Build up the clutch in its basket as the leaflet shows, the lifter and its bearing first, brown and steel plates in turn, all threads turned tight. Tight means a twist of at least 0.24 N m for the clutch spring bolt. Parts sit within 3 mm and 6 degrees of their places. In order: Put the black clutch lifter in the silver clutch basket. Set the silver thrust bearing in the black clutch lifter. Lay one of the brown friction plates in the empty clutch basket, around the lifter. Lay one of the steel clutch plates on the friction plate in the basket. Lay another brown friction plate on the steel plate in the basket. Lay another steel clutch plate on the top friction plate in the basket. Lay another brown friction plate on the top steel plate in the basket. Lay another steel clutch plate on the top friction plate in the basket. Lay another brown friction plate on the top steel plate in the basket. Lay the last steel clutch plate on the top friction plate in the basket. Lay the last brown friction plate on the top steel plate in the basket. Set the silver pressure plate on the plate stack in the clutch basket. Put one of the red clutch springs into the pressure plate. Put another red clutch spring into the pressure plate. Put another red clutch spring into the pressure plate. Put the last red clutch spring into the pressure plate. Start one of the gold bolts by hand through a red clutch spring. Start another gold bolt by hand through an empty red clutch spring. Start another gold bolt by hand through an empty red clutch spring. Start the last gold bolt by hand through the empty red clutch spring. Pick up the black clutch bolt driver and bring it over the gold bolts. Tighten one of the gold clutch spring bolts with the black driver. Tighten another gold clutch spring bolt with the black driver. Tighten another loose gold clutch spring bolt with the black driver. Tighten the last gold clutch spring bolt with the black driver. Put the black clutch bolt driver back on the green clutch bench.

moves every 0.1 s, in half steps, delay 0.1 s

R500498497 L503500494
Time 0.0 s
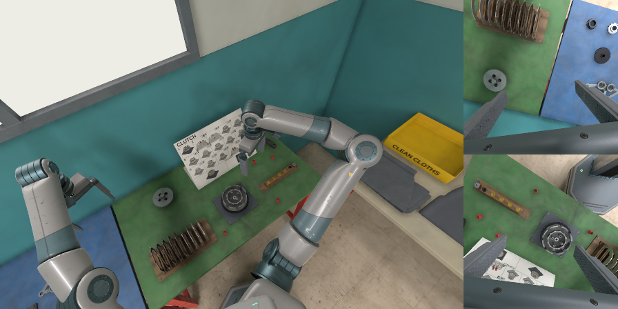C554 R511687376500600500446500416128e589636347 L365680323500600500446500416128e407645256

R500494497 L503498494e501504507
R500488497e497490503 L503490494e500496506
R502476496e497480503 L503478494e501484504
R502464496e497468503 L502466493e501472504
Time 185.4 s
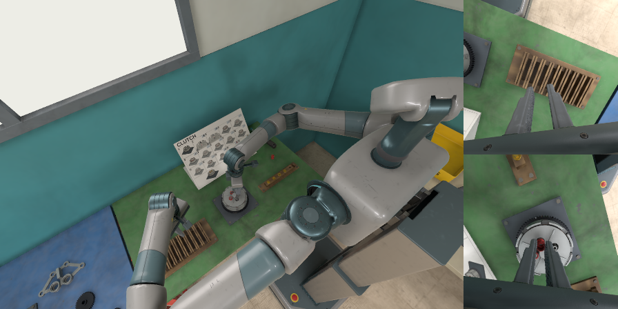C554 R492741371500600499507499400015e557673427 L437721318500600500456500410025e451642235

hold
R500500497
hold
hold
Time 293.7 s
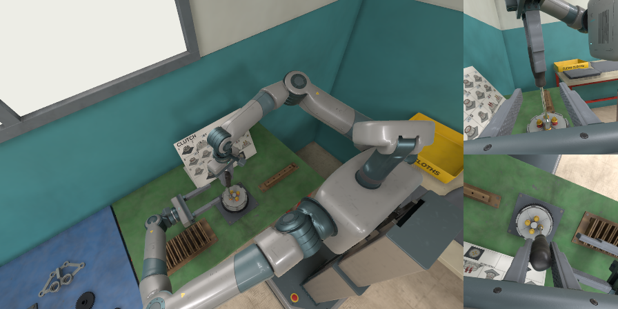C554 R482703365500600500429500430033e552626415 L468710355584503554554500416070e445677247

hold
hold
hold
R503498500500494500500e497500494
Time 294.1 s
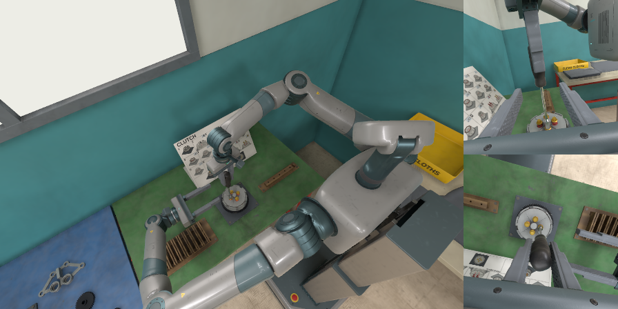C554 R482703365500600500423500436033e552625414 L468710355584503554554500416070e445677247

R503496500500484500500
R503492500500484500500
R504484499
R504478499
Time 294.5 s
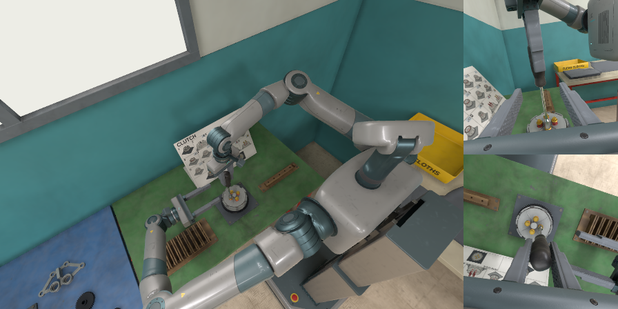C554 R482703365500600500428500431033e552625414 L468710355584503554554500416070e445677247

R504476499
hold
R503488500
R503494500
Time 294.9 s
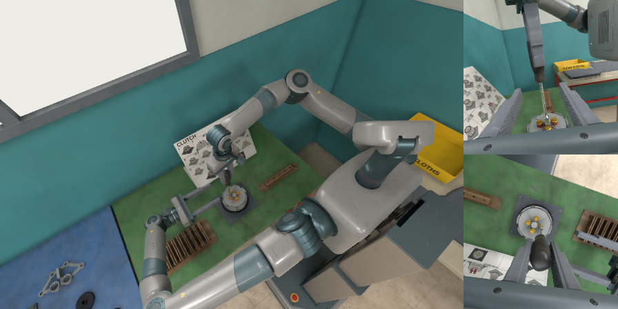C554 R483700365500600500428500430033e552624414 L468710355584503554554500416070e445677247

hold
hold
R507498502500458500500
R511498503500416500500e497524514
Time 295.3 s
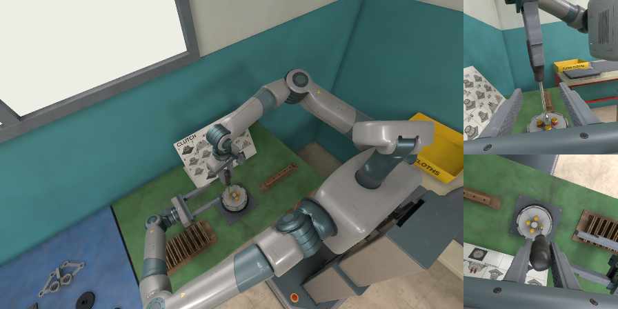C554 R482700365500600500428500430033e552624414 L468710355584503554554500416070e445677247

R514498506500382500500e497532520
R514498509500370500500e497534520
R512498507501366501500e497536520
R512498507501364501500e495538518
